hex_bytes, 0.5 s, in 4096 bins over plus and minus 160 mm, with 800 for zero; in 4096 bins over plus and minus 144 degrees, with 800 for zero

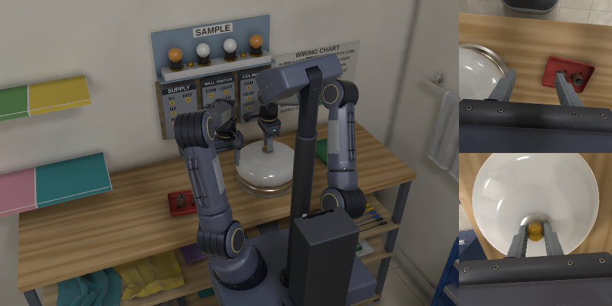R 123 1019 1462, 0 100 0, -30 0 95, 25. L -34 960 1268, 0 100 0, -94 0 -33, 62. Base. Camera 2042, -2 58 81, 100 3 0

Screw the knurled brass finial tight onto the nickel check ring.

8018017F78008028A5ABD80080080080080080070B800800800
